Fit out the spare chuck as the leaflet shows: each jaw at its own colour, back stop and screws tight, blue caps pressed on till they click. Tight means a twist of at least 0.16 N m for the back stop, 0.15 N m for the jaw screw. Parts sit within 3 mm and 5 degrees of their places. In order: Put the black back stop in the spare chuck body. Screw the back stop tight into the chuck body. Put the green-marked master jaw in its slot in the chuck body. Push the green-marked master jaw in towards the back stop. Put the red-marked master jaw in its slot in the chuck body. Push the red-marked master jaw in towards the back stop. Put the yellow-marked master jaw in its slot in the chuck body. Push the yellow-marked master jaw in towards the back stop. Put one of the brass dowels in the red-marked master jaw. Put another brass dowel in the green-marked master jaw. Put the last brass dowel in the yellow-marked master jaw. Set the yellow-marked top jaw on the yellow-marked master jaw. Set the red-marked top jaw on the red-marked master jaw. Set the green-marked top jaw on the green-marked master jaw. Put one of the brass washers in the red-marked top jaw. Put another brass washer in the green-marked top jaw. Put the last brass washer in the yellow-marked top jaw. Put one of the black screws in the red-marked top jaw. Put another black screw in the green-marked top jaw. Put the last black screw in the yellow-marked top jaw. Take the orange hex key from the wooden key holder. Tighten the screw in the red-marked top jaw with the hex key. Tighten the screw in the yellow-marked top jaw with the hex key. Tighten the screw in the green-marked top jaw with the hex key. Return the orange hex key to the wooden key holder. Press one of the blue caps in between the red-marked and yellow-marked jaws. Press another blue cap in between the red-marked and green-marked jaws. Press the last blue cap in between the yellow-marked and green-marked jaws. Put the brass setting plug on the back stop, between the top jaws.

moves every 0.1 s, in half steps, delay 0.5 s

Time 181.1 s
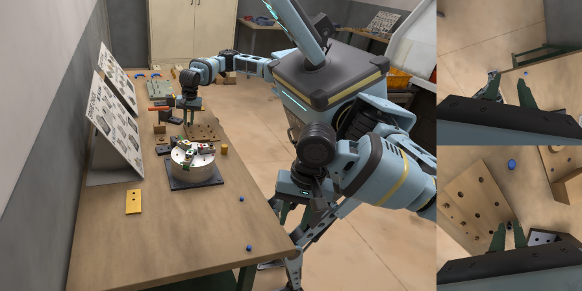C532 R478657545500600500400500502012e521599608 L551622364500600500403500523036e623588345

R500434486500496500500
R501422469500490500500
R500424441500480500500
R500436417500472500500
R500452398502466500500
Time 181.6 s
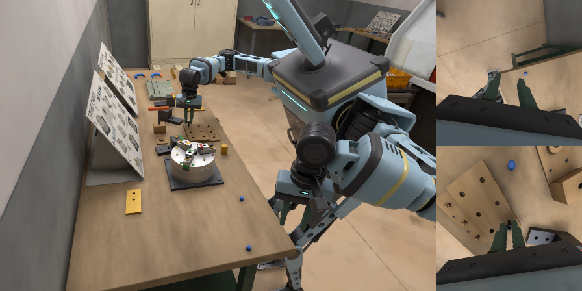C532 R477655545500600500400500502012e521598608 L551622364500600500403500523036e623588345

R499464391500464500500e444482412
R501472388500462500500e449482407
R501474388500462500500e457482408
R501474388500462500500e462484399
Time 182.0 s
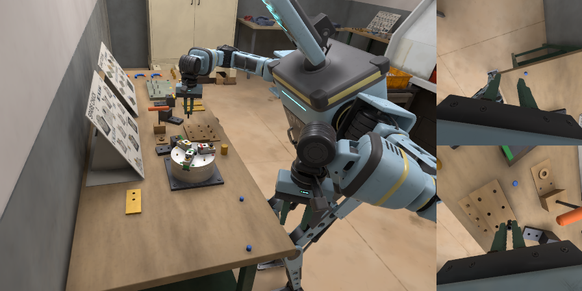C532 R478639536500600500400500491012e516593604 L551622364500600500403500523036e623588345

R501474388498462500500e470482400
R501474388498462500500
R501476392500464500500
R501494402500468500500
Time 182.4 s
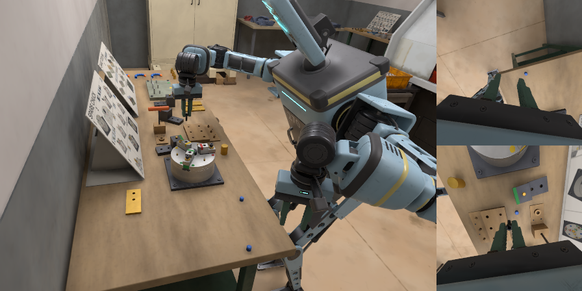C532 R477631512500600500407500464012e504590586 L551622364500600500403500523036e623588345

R500512421498474502500
R500524455498484502500
R500526488
R498518502
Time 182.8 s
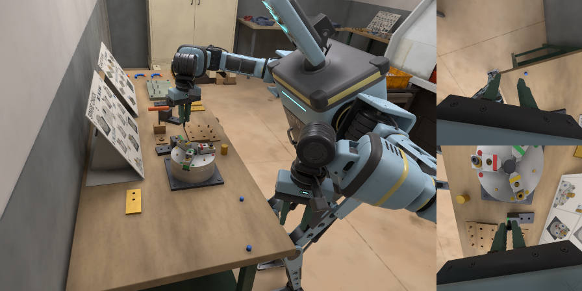C532 R477626488501600500420501440012e497586564 L551622364500600500403500523036e623588345

hold
R500500500
hold
hold
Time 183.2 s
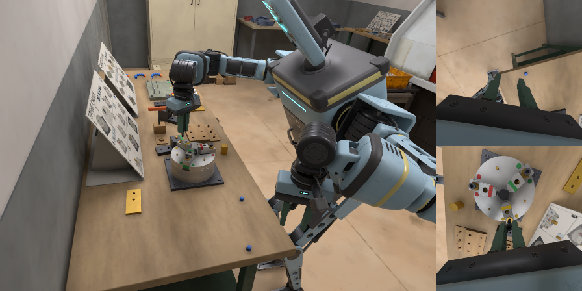C532 R477628474500600500431500428012e496586548 L551622364500600500403500523036e623588345

hold
hold
R495508505
R492518510
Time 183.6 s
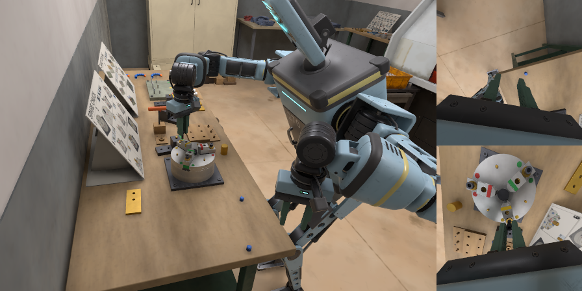C532 R477630475500600500431500428012e496588548 L551622364500600500403500523036e623588345

R493520507
R496518503e501502504
R500518500
R502520500
R502520500
R500514500
